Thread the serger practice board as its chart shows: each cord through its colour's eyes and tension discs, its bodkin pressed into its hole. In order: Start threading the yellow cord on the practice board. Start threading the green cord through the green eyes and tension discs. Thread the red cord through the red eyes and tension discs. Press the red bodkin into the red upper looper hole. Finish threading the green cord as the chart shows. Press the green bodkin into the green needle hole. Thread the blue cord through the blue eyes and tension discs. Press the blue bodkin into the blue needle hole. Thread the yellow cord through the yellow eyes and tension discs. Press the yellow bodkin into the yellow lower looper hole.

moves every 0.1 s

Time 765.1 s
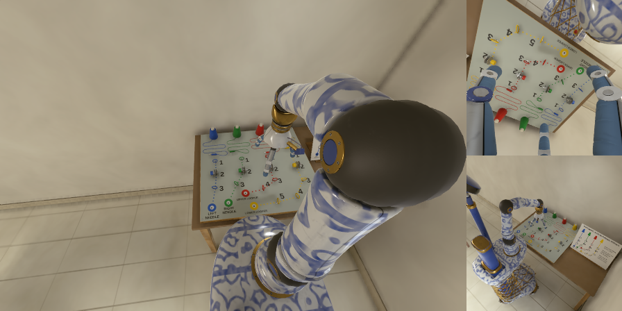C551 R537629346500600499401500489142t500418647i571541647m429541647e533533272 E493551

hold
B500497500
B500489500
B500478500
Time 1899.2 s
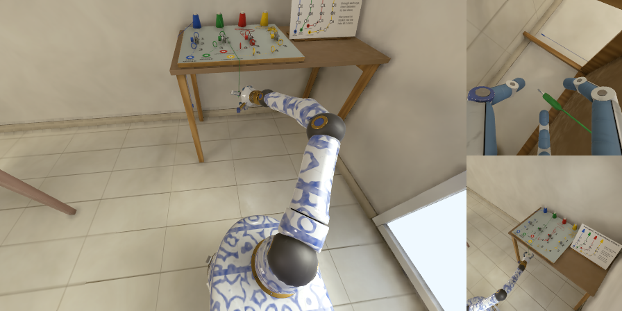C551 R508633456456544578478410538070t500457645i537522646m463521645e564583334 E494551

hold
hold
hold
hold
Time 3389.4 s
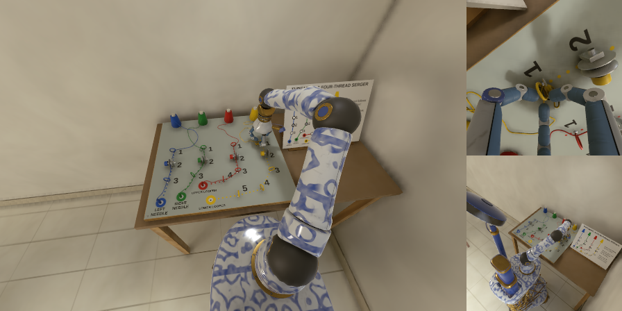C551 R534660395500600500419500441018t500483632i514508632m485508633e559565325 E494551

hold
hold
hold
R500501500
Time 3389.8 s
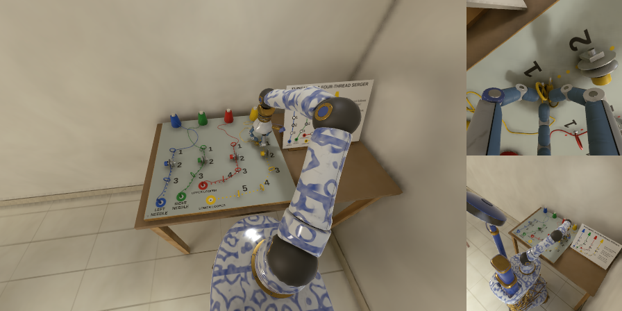C551 R534660395500600500419500441018t500483632i514508632m485508633e559565325 E494551

R500505500
R500510499
hold
R500503500i502501502
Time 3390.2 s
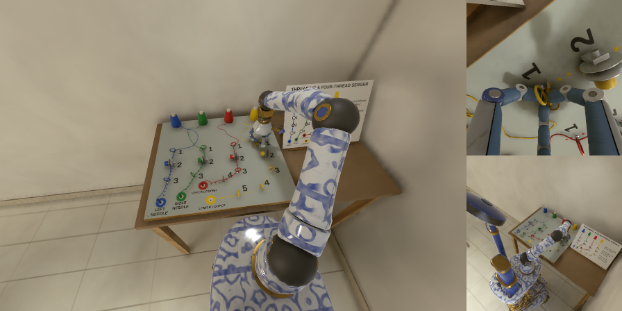C551 R534662395500600500419500441017t500483632i513507630m485508633e559566326 E494551

Ri503502504
hold
Ri504502505m501501500
hold
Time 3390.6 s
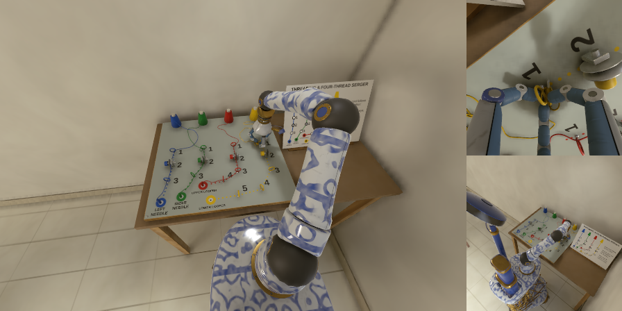C551 R534662395500600500419500441017t500483632i513507630m485508633e559566326 E494551

Ri505503506
Ri505503506
hold
Ri506504507
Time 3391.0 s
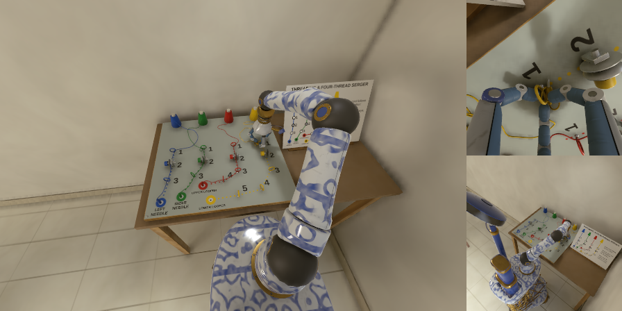C551 R534662395500600500419500441017t500483632i513507630m485509633e559566326 E494551

hold
Ri507504507
Ri507504507
R500503500i508505508
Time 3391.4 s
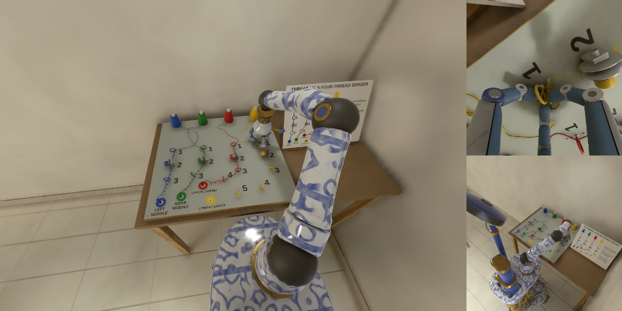C551 R534662396500600500419500441017t500483632i513507631m485509633e559566326 E494551

hold
R501503500i508505508
R501503500i508505507
R500503500
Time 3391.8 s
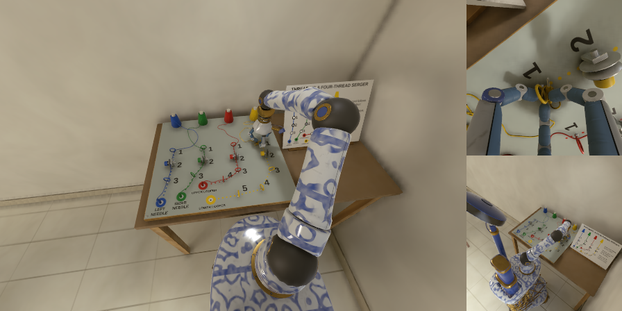C551 R535662396500600500419500441018t500483632i514508632m486509633e559566326 E494551

R500503500i509505507
hold
R500502500
Ri509505506
hold
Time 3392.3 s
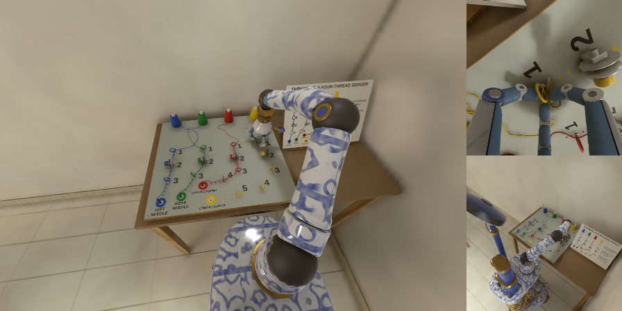C551 R534661396500600500419500441019t500483632i515509633m486509633e559566326 E494551

hold
R501502500
hold
hold
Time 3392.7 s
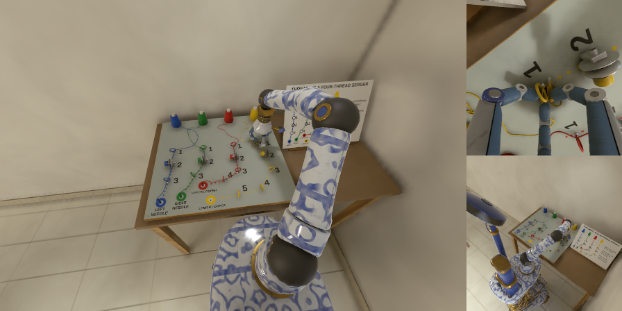C551 R534661396500600500419500441020t500483632i517511634m486509633e559566325 E494551

R501502499i506502504
Ri505501503
R501501500i500498500
Ri495497496
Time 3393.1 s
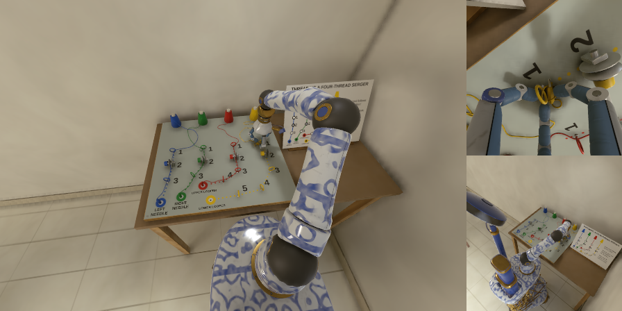C551 R535662395500600500419500441023t500482632i521512637m486509633e559566325 E494551

R499498500i494497496
Ri495498497
R500499500i497498498
hold
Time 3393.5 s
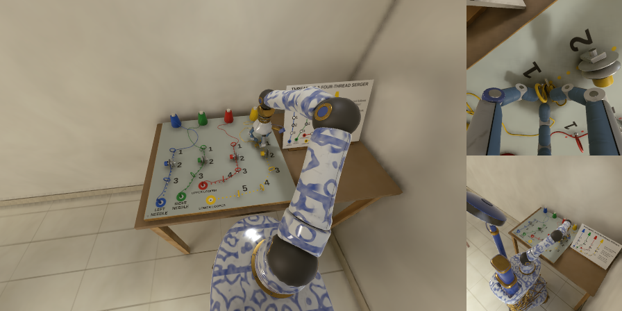C551 R534661395500600500419500441019t500482632i515509633m486509633e559565325 E494551

R500499500
hold
R500499500
hold
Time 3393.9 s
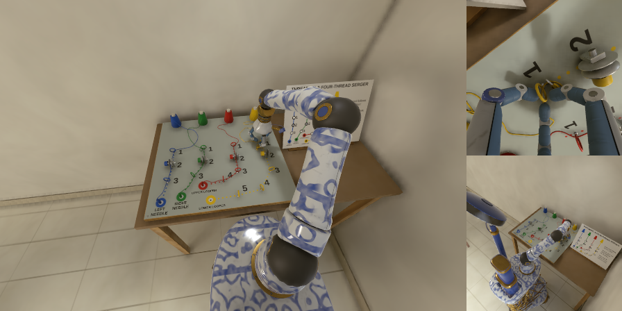C551 R534661395500600500419500441018t500483632i515508633m486509633e559565325 E494551

R500499500
R500499500
hold
R500499500t500498500i502501500m498501500
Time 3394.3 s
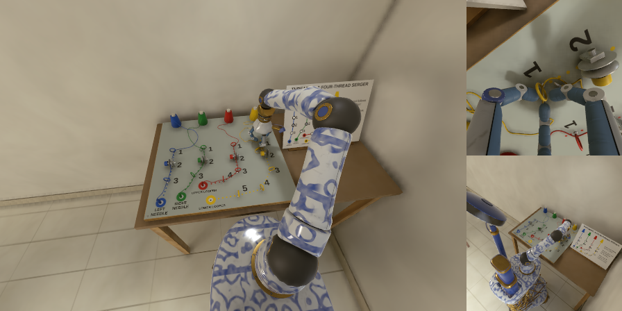C551 R534660395500600500419500441018t500483632i515508633m486509633e559565325 E494551

R500496500e503500500
R500494500t500499500e503499499
R500493500m499500500e500498498
R500492500e499498498
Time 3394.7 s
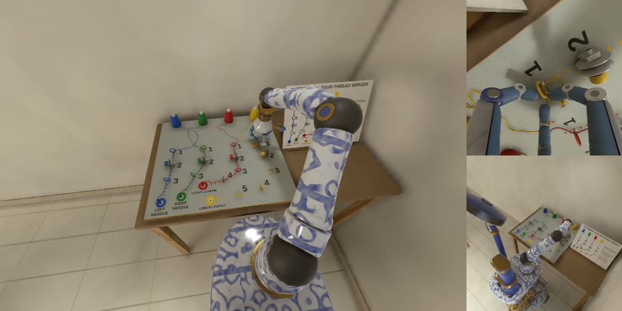C551 R534659395500600500419500441022t500481632i516509633m484510633e559565324 E494551

R500492500
R500493500
R500495500
hold
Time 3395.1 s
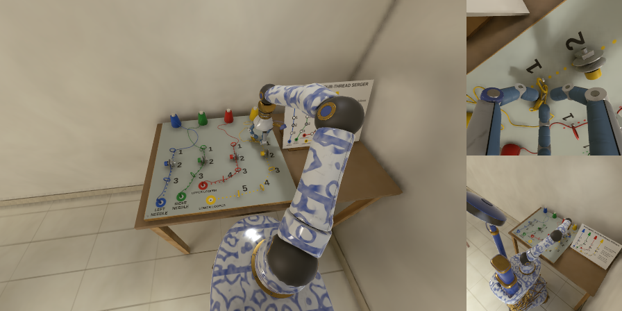C551 R535655395500600500419500441022t500481632i517509633m484510633e559564324 E494551

hold
hold
hold
hold
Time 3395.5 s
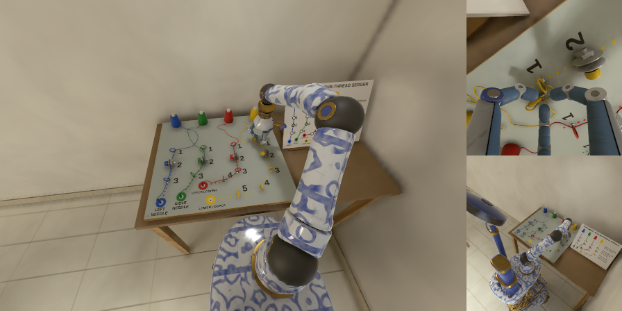C551 R535655395500600500419500441022t500481632i517509633m484510633e559564324 E494551

hold
hold
hold
hold
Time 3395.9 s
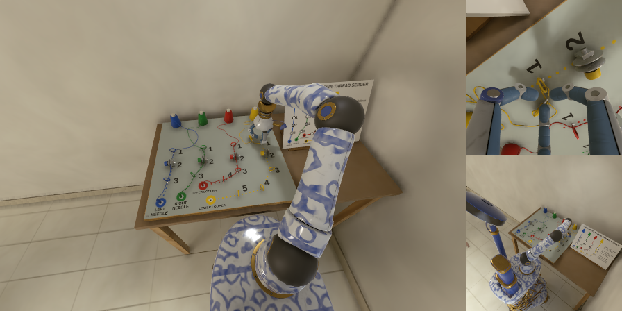C551 R535655395500600500419500441022t500481632i517509633m484510633e559564324 E494551

hold
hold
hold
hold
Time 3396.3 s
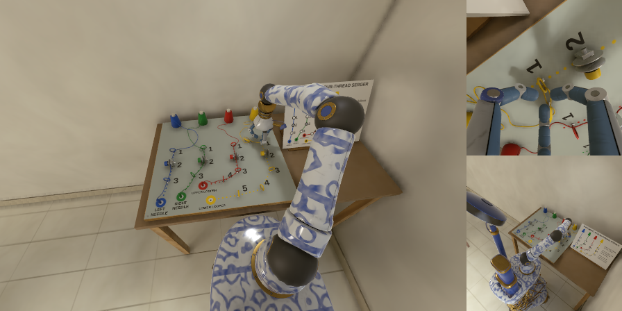C551 R535655395500600500419500441022t500481632i517509633m484510633e559564324 E494551

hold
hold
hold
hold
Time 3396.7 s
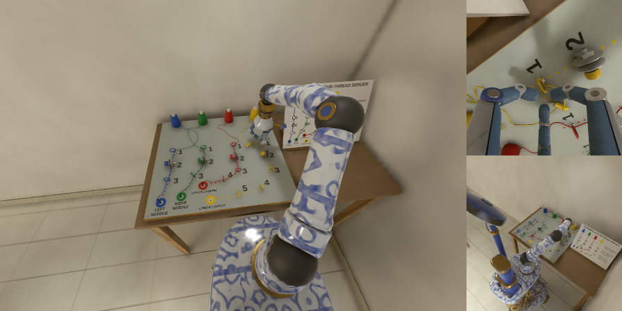C551 R535655395500600500419500441022t500481632i517509633m484510633e559564324 E494551

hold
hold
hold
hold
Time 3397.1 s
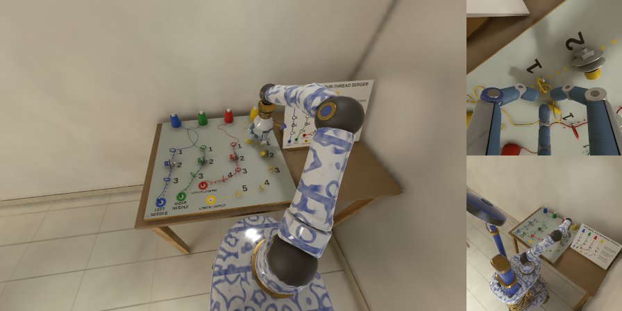C551 R535655395500600500419500441022t500481632i517509633m484510633e559564324 E494551

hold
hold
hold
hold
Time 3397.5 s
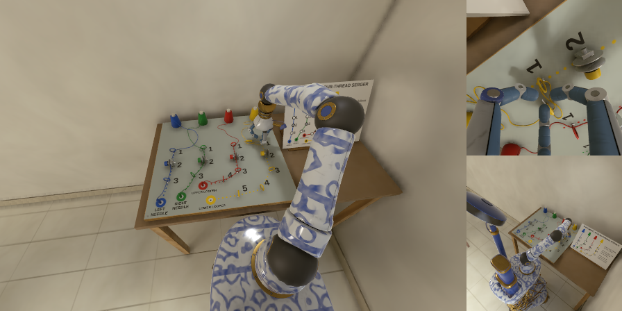C551 R535655395500600500419500441022t500481632i517509633m484510633e559564324 E494551

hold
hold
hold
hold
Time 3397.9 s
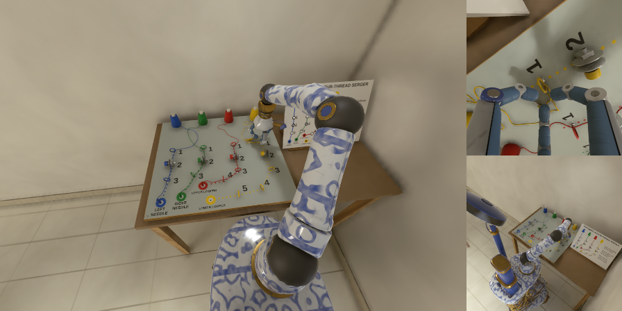C551 R535655395500600500419500441022t500481632i517509633m484510633e559564324 E494551

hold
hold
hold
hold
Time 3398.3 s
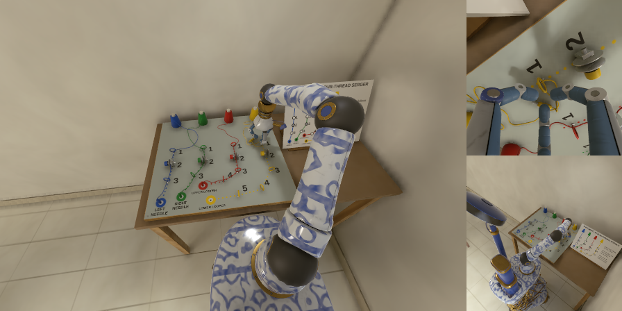C551 R535655395500600500419500441022t500481632i517509633m484510633e559564324 E494551

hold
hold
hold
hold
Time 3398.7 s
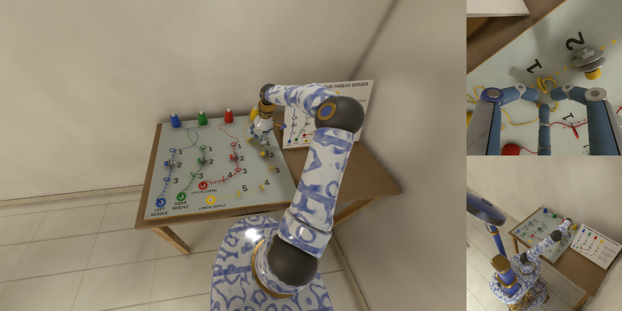C551 R535655395500600500419500441022t500481632i517509633m484510633e559564324 E494551

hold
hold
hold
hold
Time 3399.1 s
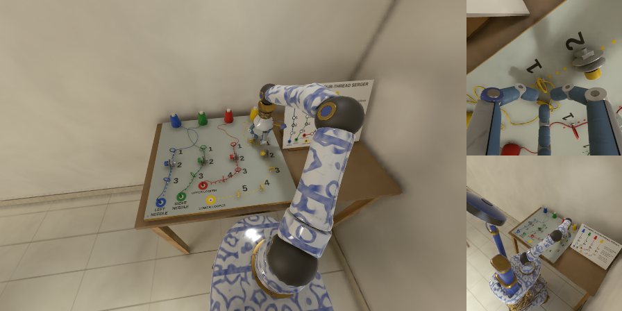C551 R535655395500600500419500441022t500481632i517509633m484510633e559564324 E494551

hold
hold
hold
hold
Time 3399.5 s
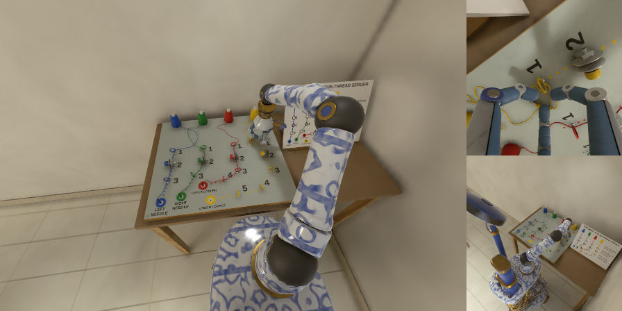C551 R535655395500600500419500441022t500481632i517509633m484510633e559564324 E494551

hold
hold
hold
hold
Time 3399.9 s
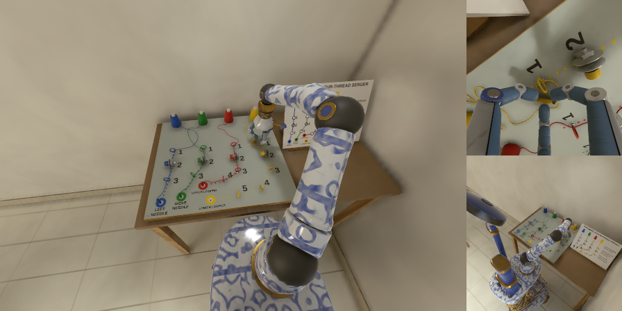C551 R535655395500600500419500441022t500481632i517509633m484510633e559564324 E494551

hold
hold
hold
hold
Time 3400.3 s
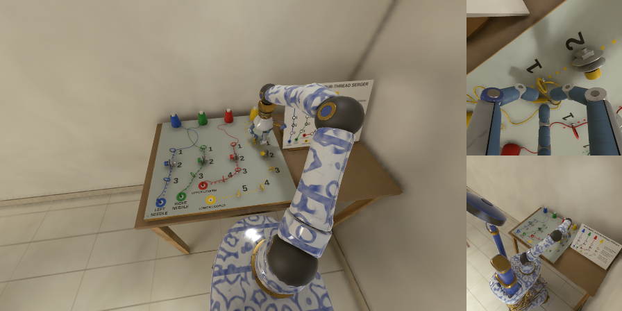C551 R535655395500600500419500441022t500481632i517509633m484510633e559564324 E494551

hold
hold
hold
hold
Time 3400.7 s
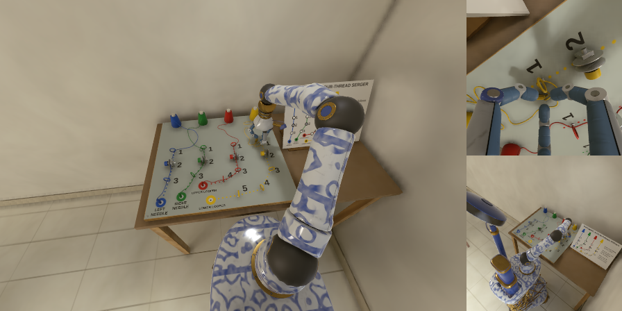C551 R535655395500600500419500441022t500481632i517509633m484510633e559564324 E494551

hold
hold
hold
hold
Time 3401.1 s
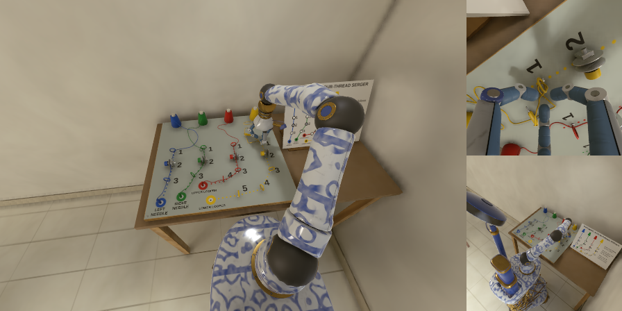C551 R535655395500600500419500441022t500481632i517509633m484510633e559564324 E494551

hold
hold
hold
R489504510i499500500m501499500
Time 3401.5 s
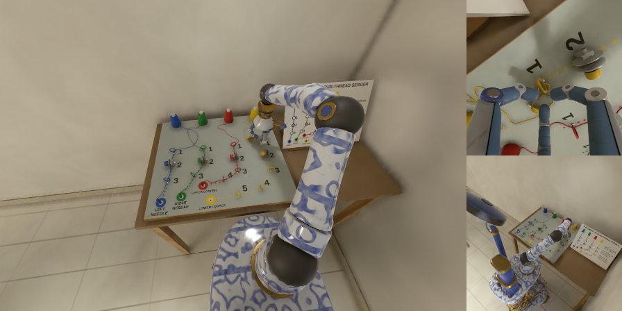C551 R535655395500600500419500441022t500481632i517509633m484510633e559564324 E494551

R477509520t500503499i496498498m504498498
R473512524t500502500i498499500m502499500
R476511522t500502499i497499498m502499498
R485511514t500500501i500500501m499500501
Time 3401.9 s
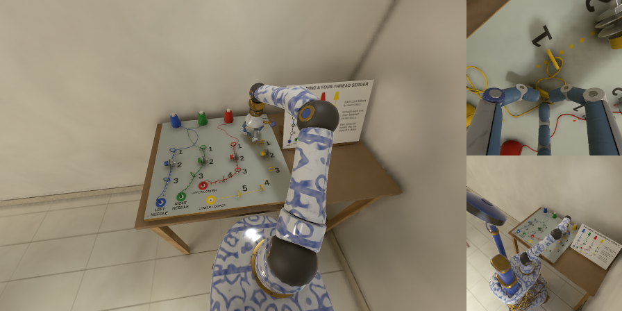C551 R524660405500600499419499441017t500483632i514508632m486508632e552573333 E494551

R495512505
R500507500
R500502500i501500500
hold
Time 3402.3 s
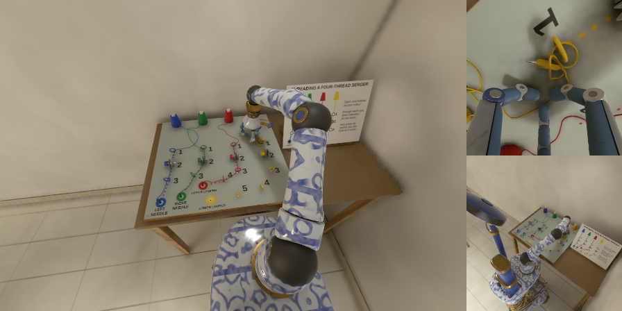C551 R523663406500600500419500441018t500483633i514508633m485508633e551575334 E494551

hold
hold
hold
hold
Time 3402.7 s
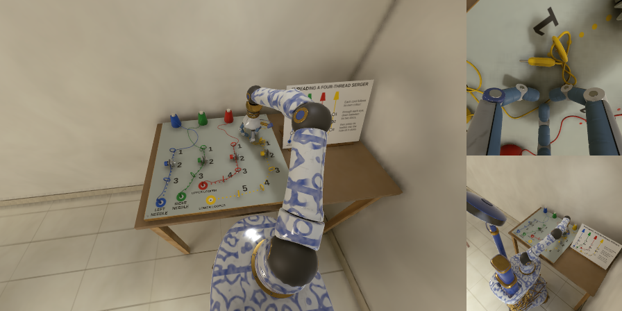C551 R523663406500600500419500441018t500483633i515508632m485508633e551575334 E494551

R500494499
R502489498
R512491492
R521498487
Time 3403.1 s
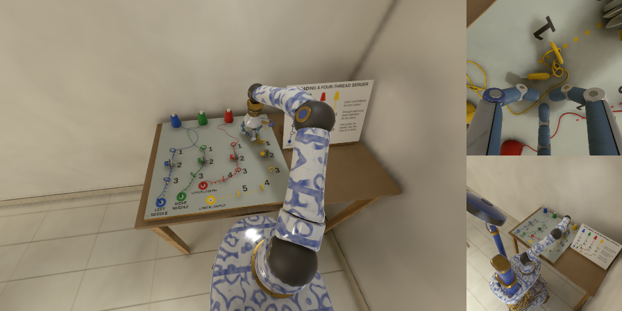C551 R525660405500600500419500441018t500483633i515508632m485508633e552572332 E494551

R517505490
R506510497
R500508500
hold
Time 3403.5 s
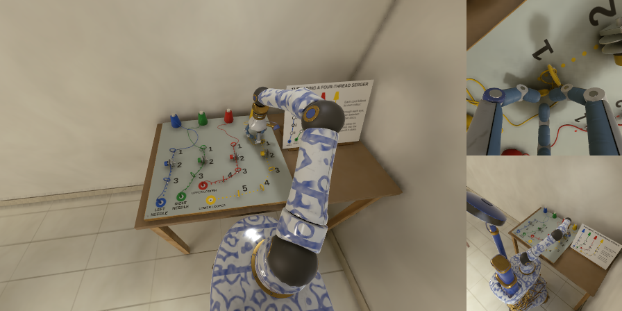C551 R529662402500600500419500441017t500484631i515508632m485508633e555571330 E494551

Rt500498502
Rt500498503
Rt500497503
hold
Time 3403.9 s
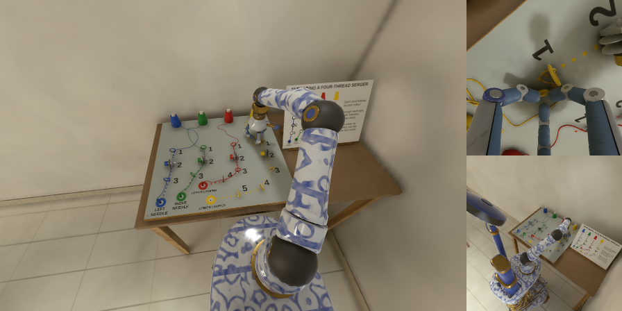C551 R529662402500600500419500441017t500484631i515508632m485508633e555571331 E494551

Rt500497504
Rt500497504
Rt500497505
Rt500496505
hold
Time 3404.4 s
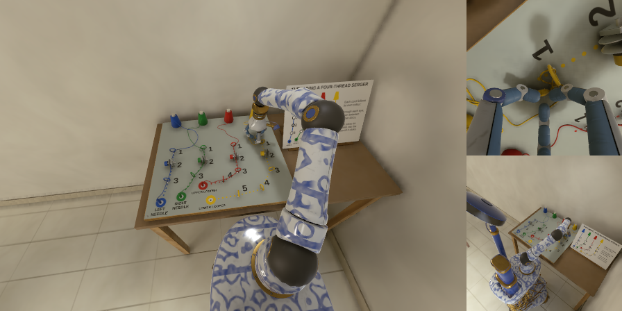C551 R529662402500600500419500441017t500484631i515508632m485508633e555571331 E494551

hold
R499503500
Rt500495505
R499503500
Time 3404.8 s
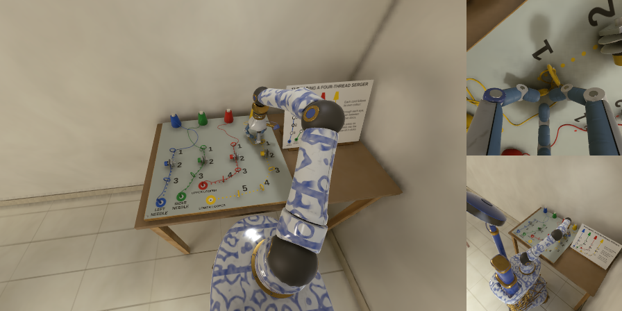C551 R529662402500600500419500441017t500484632i515508632m485508633e555571331 E494551

Rt500495505
R499502500
Rt500495505
hold
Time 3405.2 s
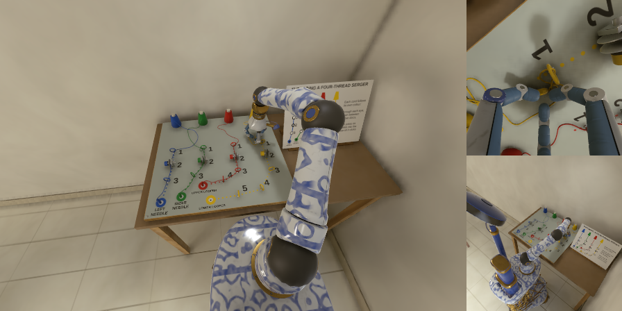C551 R529662402500600500419500441018t500483633i515508632m485508633e555571330 E494551

Rt500495504
R500502501
hold
hold
R500501500
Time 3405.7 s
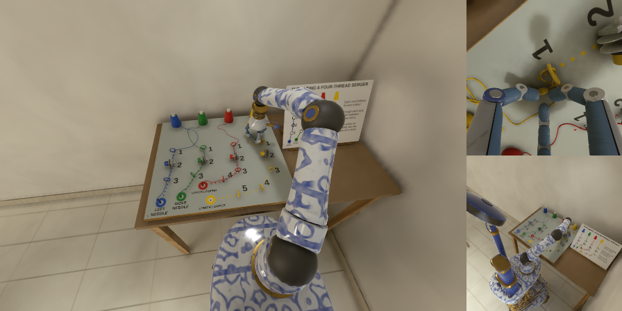C551 R529661402500600500419500441018t500483633i515508632m485508633e555571330 E494551

hold
hold
hold
R500501501t500496502
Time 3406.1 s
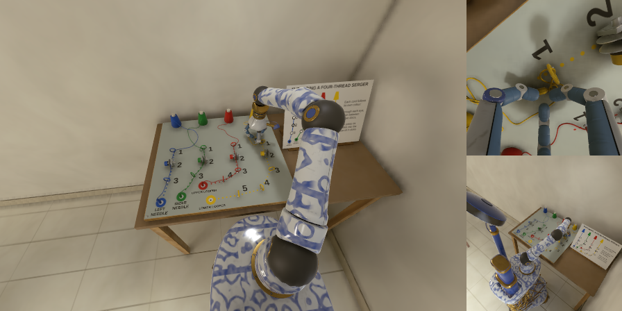C551 R529661402500600500419500441019t500482634i515508632m485508633e555570330 E494551

hold
R499500500t500497502
Rt500498501
Rt500499501
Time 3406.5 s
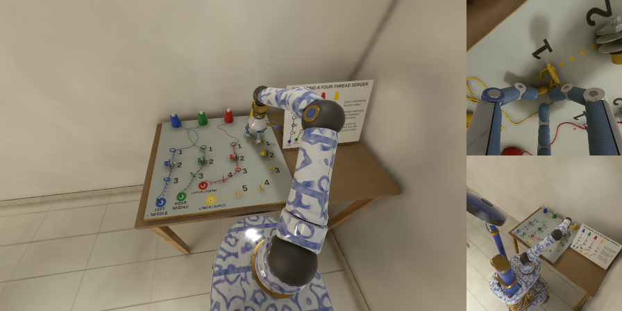C551 R529661402500600500419500441020t500480634i515508632m485508633e555570330 E494551

R500500500
Rt500501500
R500499500
Rt500501499
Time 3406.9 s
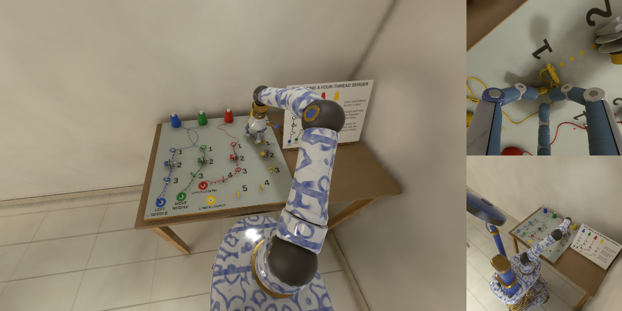C551 R529661402500600500419500441019t500481634i515508632m485508633e555570330 E494551

Rt500502499
R500499500t500502498
Rt500501499
R500499500
R500499500
hold
R500499500t500498500i502501500m498501500
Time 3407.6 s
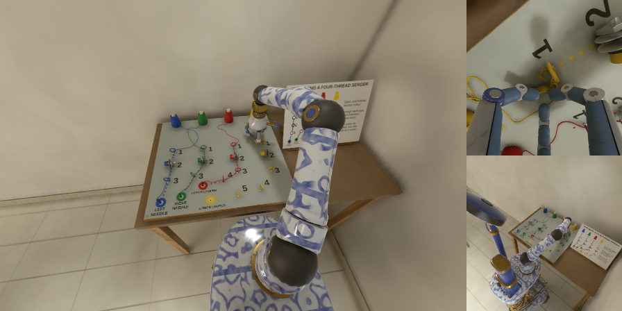C551 R529660402500600500419500441018t500483633i515508632m485508633e555570330 E494551

R500496500
R500493500
R500493500
R500493500
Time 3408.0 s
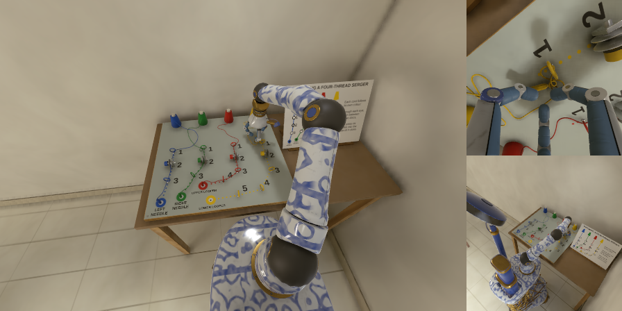C551 R529658402500600500419500441022t500481633i517509632m483509633e555569329 E494551

R500492500
R500493500
R500496500
R500498500
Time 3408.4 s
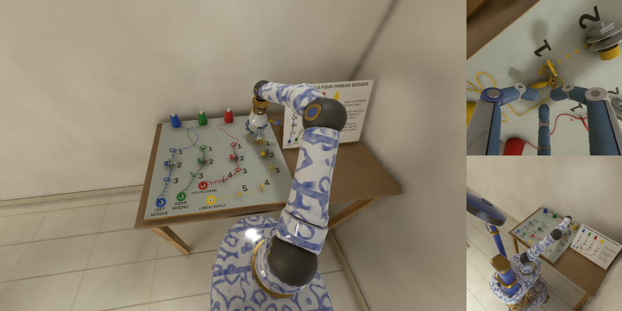C551 R529655402500600500419500441022t500481633i517509632m483509633e554568329 E494551

hold
hold
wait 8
R501498502500507500500t500505500i496498500m504498500
R501496503499515500500t500503499i497499499m503499499
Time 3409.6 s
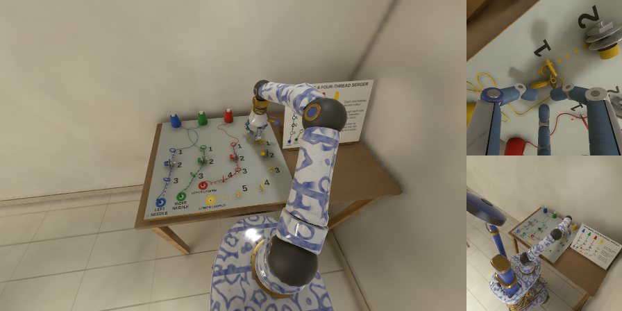C551 R529655402500600500417500445021t500482633i516509632m484509633e554568329 E494551

R501497504499518500500t500502500i498499500m502499500
R502499504499518500500t500500499m501499499
R502500504498518500500t500502499i497498499m503498498
R501500504498518500500t500499500i499500500m501500500
